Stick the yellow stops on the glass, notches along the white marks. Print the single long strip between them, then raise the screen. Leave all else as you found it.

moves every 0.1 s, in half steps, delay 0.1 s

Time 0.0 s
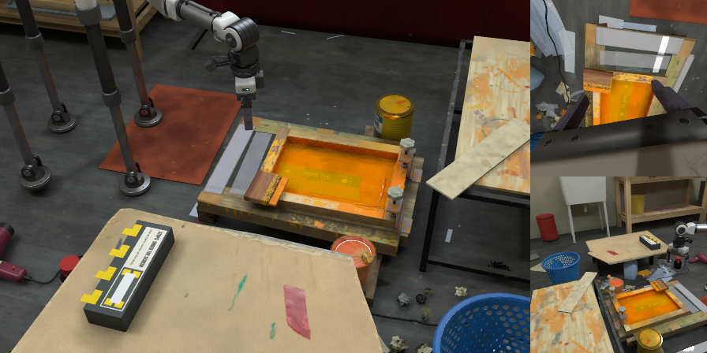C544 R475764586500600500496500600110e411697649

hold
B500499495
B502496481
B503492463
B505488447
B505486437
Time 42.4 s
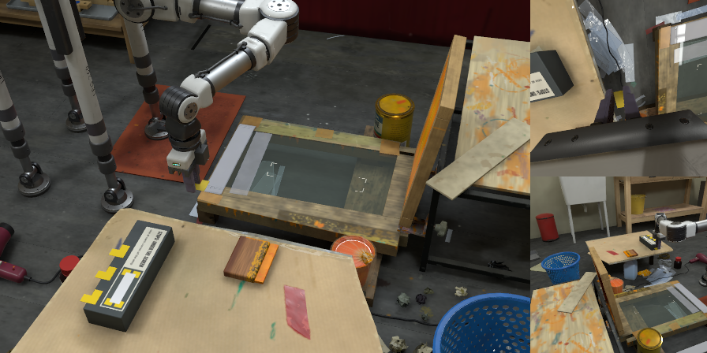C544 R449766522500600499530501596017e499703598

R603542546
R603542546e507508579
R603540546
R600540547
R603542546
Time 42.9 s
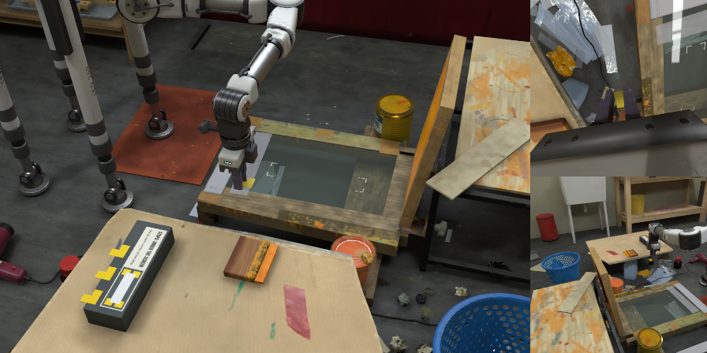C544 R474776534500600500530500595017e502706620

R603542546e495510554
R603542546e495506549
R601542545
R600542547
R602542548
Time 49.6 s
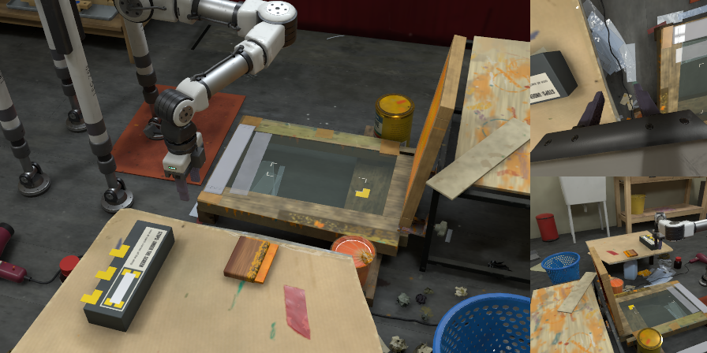C544 R440764516500600500530500595053e495702587

R414484422
R417492417500498500500
R423498413
R427504409e430500413
R429506408e424496417
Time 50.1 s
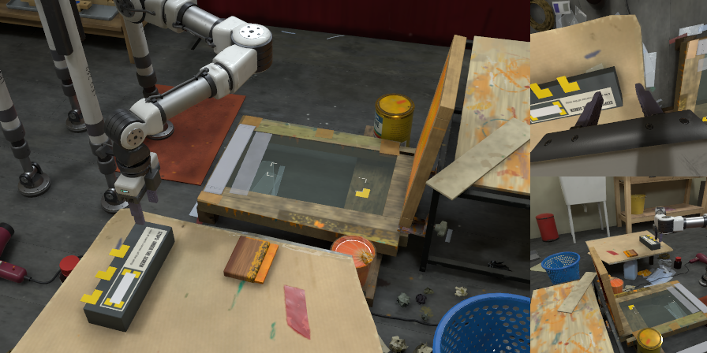C544 R419762495500600501529499596058e479702562

R434506412e424500428
R443506422497500501500e429502438
R459504443
R475504463
R489500483
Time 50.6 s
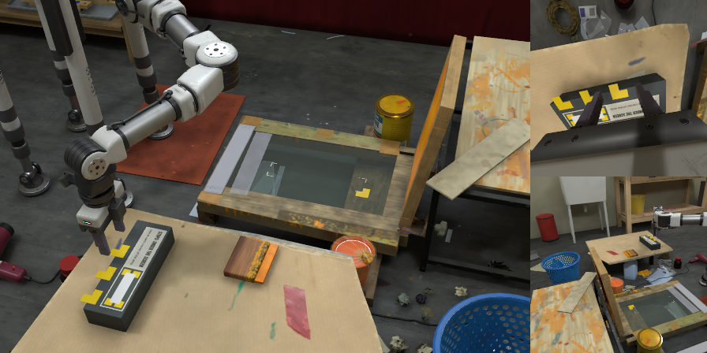C544 R407764479500600501529499596058e465702549

hold
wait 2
R500500500
R500502500500500500490
R500508500
R500514500500500500476
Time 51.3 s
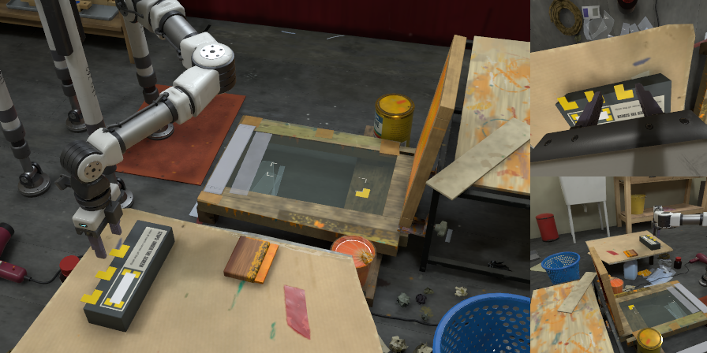C544 R406764477500600500529500596058e463703548

R500522500
R500528500500500500466
R500526500
R500520500
hold
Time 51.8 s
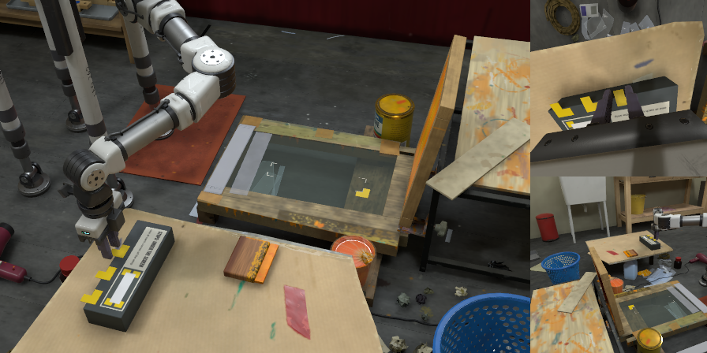C544 R406770477500600500529500596024e462706548

hold
hold
R500500500500500500476
hold
hold
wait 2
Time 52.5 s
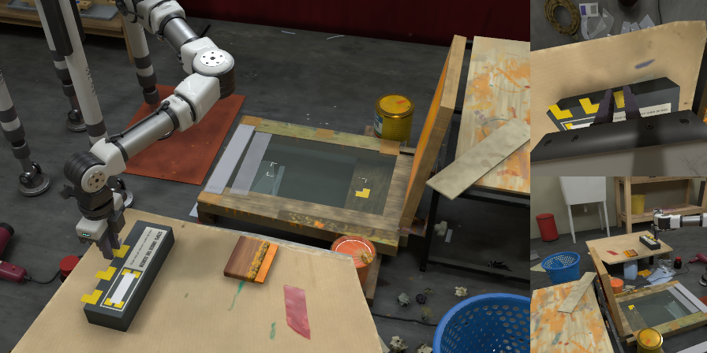C544 R406770477500600500529500596017e462706548

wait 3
R500488500
R503474503
R514456516500496500500e519474511
R526454533500490500500e536472524
R545466559500482500500e558482545
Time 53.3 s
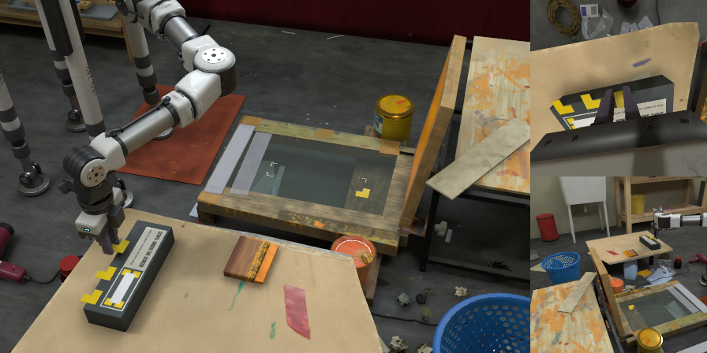C544 R407766479500600500528500596017e464704549

R562486582502478501500e576496566
R572496594502474501500e583500581
R575500598502474501500e582502591
R578502594502472501500e574502595
R580508591503472499500
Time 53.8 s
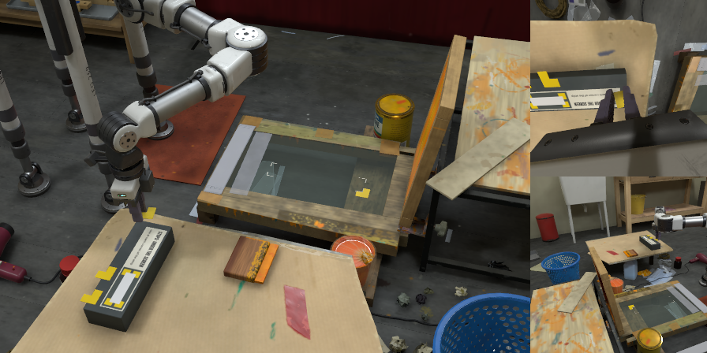C544 R424761500500600500508500600017e486702571

R584514586503472499500
R588516581500472500500
R592520574500470500500e544508607
R594526570500470500500e537504609
R598532563500472500500
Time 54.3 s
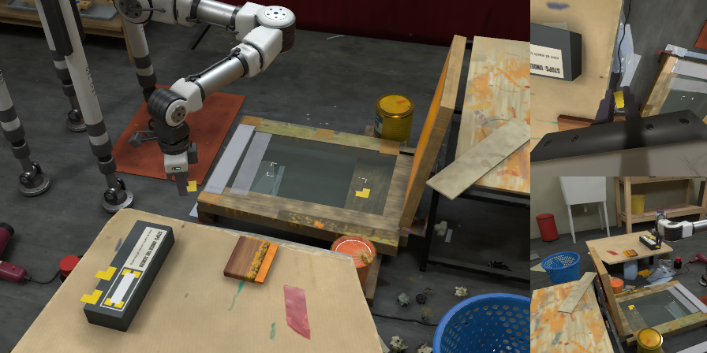C544 R445765520500600500482500598017e498704597

R600536558500472500500
R602536554502472501500
R602538552503470499500e507508586
R602538554501470498500
R600538551501470498500
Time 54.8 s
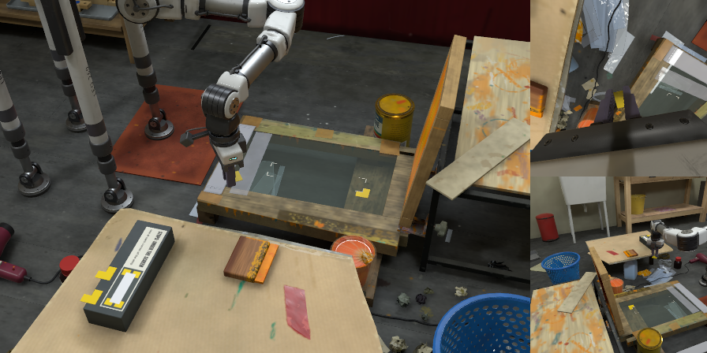C544 R471774534500600500458499591017e502708621

R600540551500472500500
R600538551500472500500e492512567
R602538554500472500500e491508565
R602538552500470500500e490508556
R600538551500470500500
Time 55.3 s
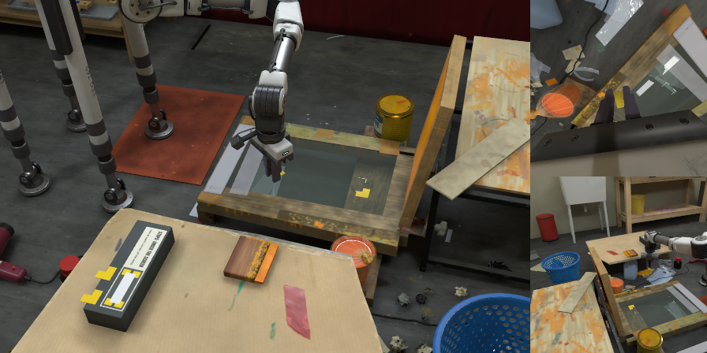C544 R494783546499600500439499579017e500711635

R600536551501470498500
R600538551501472498500
R600538551501472498500e490514526
R600538551500472500500e493510519
R602538552498470499500e493514512
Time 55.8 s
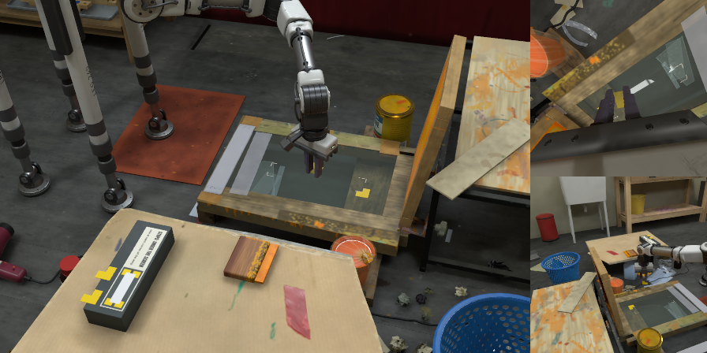C544 R519792559499600500421499561017e498715645

R600538551498470499500e494520504
R600538551501472498500e498516493
R600538551501472498500
R596540547501474498500
R572552535501480498500
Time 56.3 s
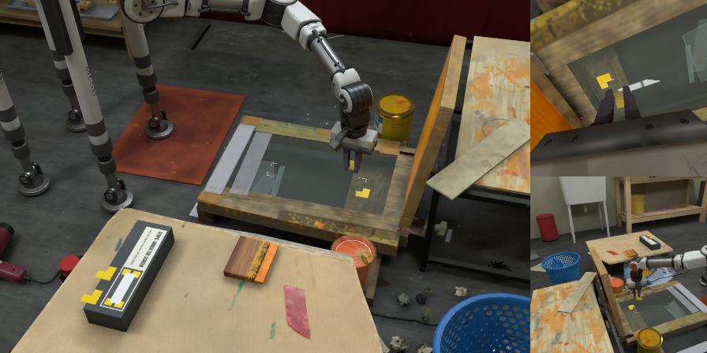C544 R545802572499600500408499539017e497719645

R544562520501488498500
R516560508
R506542502498498499500e497516486
R501520498
hold
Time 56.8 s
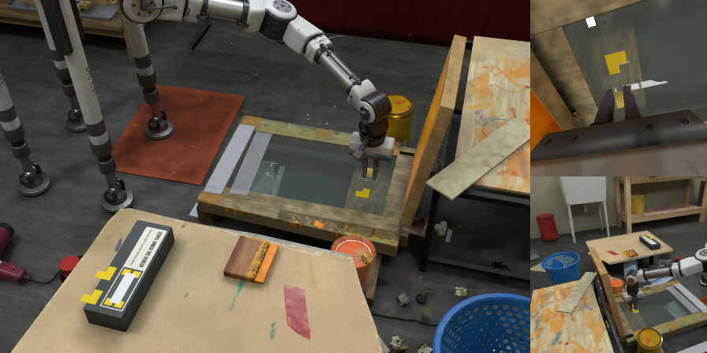C544 R555816578500600500405500530017e496726638

hold
hold
R500508500
R500516500500498500500
R498522499
R500516500500500500510e503500492
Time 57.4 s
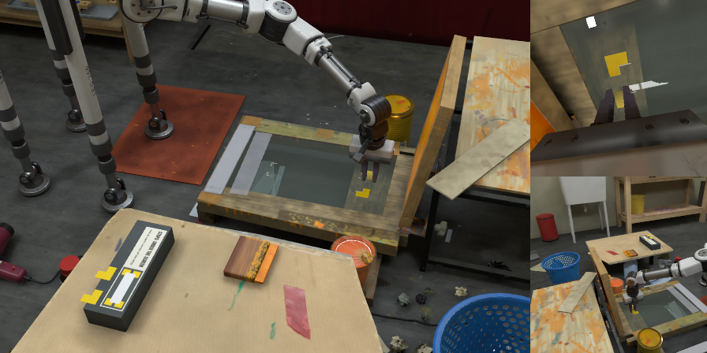C544 R555817577500600500404500529017e496727638

R500510500500500500506e505494493
hold
hold
hold
hold
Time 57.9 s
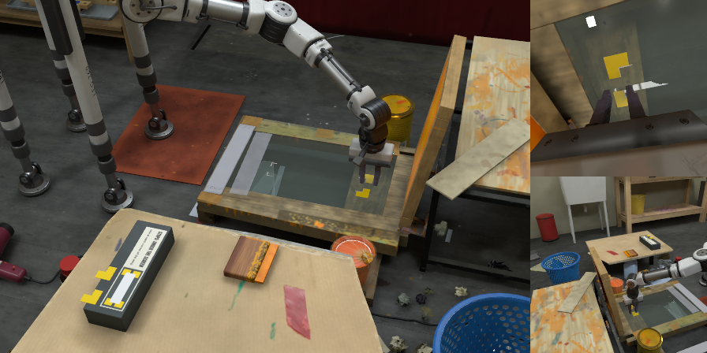C544 R555820577500600500404500529023e496727637

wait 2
R500494500
R499486502500500500496
R499484515
R499492527
R499502532
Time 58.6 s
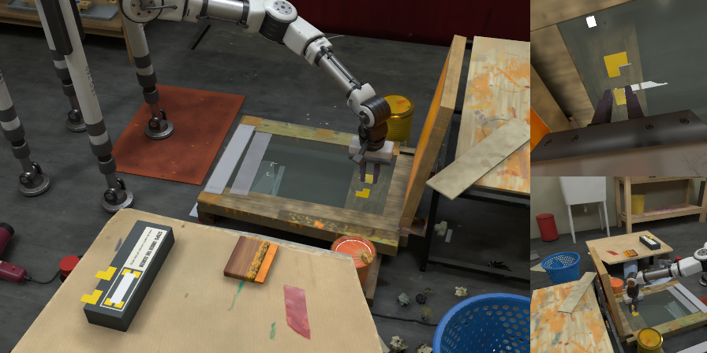C544 R555818578500600500404500529023e496726639

R498510523
R498516512
R499516504
R500510500
hold
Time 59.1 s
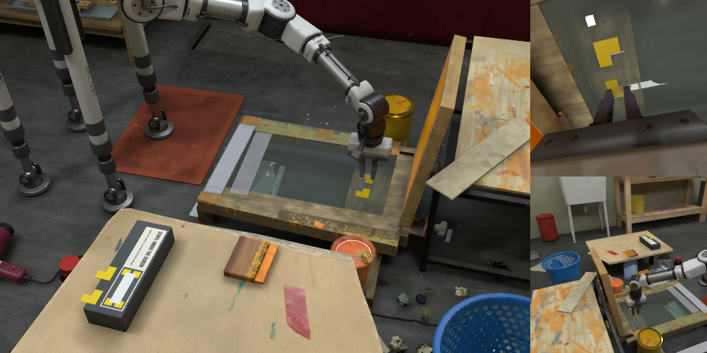C544 R555819583500600500404500529019e495727642

hold
R500494500
R496480499
R483458489500506500500e503474520
R461444477500510500505e505464527
R436444464500518500500e502466530
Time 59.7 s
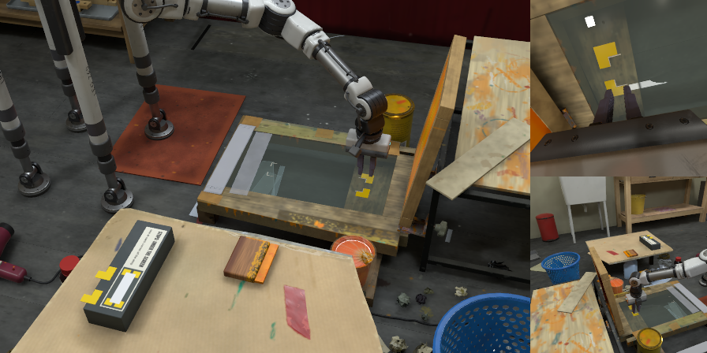C544 R552814582500600500405500531019e495725644

R415454452500522500510e499474525
R405458446500526500500e501478515
R403458446502526501500e504476506
R405458446502526501500e507476498
R405460446499524502505e508480490
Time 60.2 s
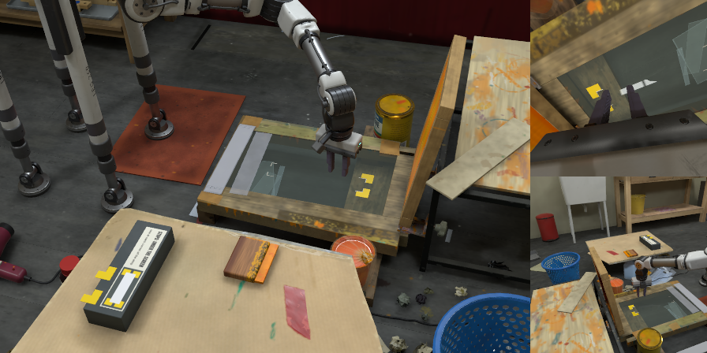C544 R528801568500600500414500551029e496716649

R405458446499524502500e509484482
R403458446499526502505e510482478
R403458444500526500500
R405458446500526500500
R405458446500526500500
